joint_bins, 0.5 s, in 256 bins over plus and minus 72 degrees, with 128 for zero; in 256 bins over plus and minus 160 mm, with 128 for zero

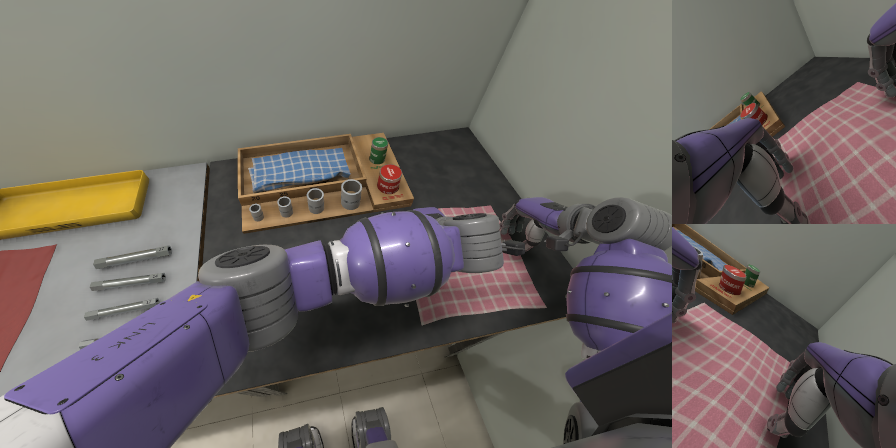R joints 10 19 39 108 38 -76 -24, 363 -453 41, 1 0 -100, 100 -8 1, 31, tips 15 15 125, 21 62 126, 4 61 126, -13 63 122. L joints 67 -20 -90 70 10 -87 86, 380 -253 42, 0 0 -100, -100 8 0, 45, tips 15 5 124, 21 -54 125, 4 -55 125, -13 -55 121. Torso joints 479. Base. Head -11 56. Camera 131 -14 557, 55 -11 -83, -20 -98 0

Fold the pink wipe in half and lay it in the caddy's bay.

128 128 128 128 128 128 128 118 128 124 128 127 124 128 128 124 128 129 124 128 128 128 128 128 128 128 128 119 128 128 128 128 128 128 128 128 128 128 128 128 128 128 128 128 128 128
